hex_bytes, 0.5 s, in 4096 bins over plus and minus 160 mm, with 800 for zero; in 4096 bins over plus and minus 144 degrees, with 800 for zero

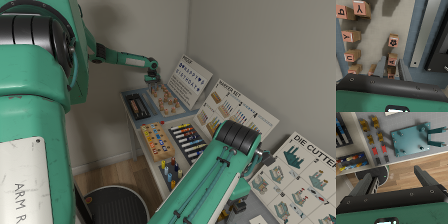R 137 473 265, 0 100 0, 34 0 -94, 110. L -109 709 1251, -1 100 0, -95 -1 -32, 32. Base. Camera 740, 1 59 81, 100 -1 0

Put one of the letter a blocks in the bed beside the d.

7FB8007FE8008008000007F780581B805804800FFF800800800
